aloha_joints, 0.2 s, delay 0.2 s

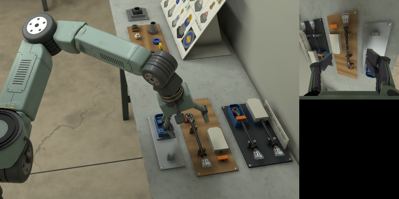R joints -76 109 78 119 85 78 47, 711 100 81, 37 4 -93, -93 7 -37, 93. Torso joints 553. Camera 456 -633 909, 14 71 -69, 98 -19 0
[-1.329, 1.897, 1.358, 2.071, 1.488, 1.353, 0.819, 0.77, 0.553]

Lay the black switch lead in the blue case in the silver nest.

[-1.291, 1.876, 1.355, 2.080, 1.549, 1.381, 0.705, 0.77, 0.553]
